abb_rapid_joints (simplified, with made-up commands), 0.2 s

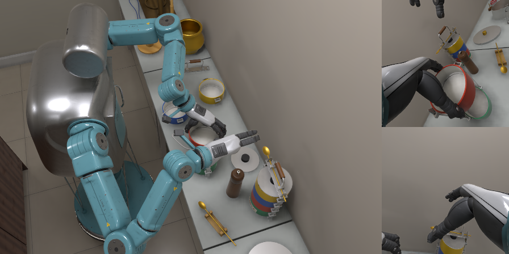R joints 34 64 4 130 60 -57 57, 516 -283 378, 52 53 -67, 84 -17 52, 96, tips 15 -12 123, 21 106 124, 4 106 125. L joints 107 -5 -90 97 57 -80 83, 448 -154 229, 7 -5 -100, -92 38 -8, 96, tips 16 17 120, 21 -111 121, 4 -110 124. Torso joints 276. Base. Camera 289 -793 1247, 9 55 -83, 99 -15 1
T_ROB_R: MoveAbsJ [34.3,64.4,4.2,129.8,60.4,-57.1,56.9], v10, fine, tool0;
T_ROB_R: g_MoveTo 96.0;
T_ROB_R: Set_thumb [15.0,-12.0,123.1];
T_ROB_R: Set_index [21.2,105.6,124.2];
T_ROB_R: Set_middle [4.0,106.3,125.3];
T_ROB_L: MoveAbsJ [106.9,-4.5,-89.9,96.6,56.8,-80.3,83.2], v10, fine, tool0;
T_ROB_L: g_MoveTo 96.0;
T_ROB_L: Set_thumb [16.4,16.7,120.3];
T_ROB_L: Set_index [21.1,-111.1,121.0];
T_ROB_L: Set_middle [4.3,-109.8,124.2];
Set_torso [276.4];
Set_base [0.0,0.0,0.0];

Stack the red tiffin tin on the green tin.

T_ROB_R: MoveAbsJ [34.8,64.6,4.1,129.8,60.5,-57.2,57.0], v10, fine, tool0;
T_ROB_L: MoveAbsJ [102.3,-4.6,-92.5,97.2,51.6,-79.5,84.7], v200, fine, tool0;
T_ROB_L: Set_thumb [13.4,2.7,123.3];
T_ROB_L: Set_index [20.0,-94.4,125.5];
T_ROB_L: Set_middle [5.0,-97.8,126.0];
Set_torso [274.6];
